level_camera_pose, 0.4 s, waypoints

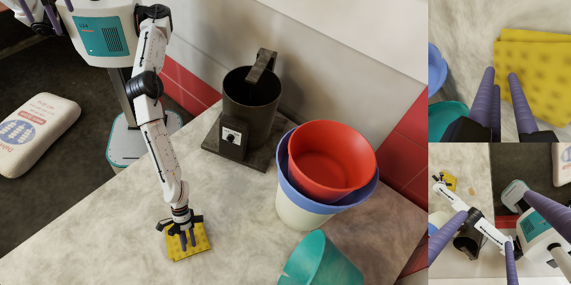R -473 496 807, 0 100 0, -100 0 1, 116. L -106 1180 357, 14 84 -53, -50 52 69, 31. Camera 1221, 0 81 58, 100 0 0
R382624452500600500400500501116 L473795339514584447450552569031

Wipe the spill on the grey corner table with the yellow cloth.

L473798339514584447450552569031
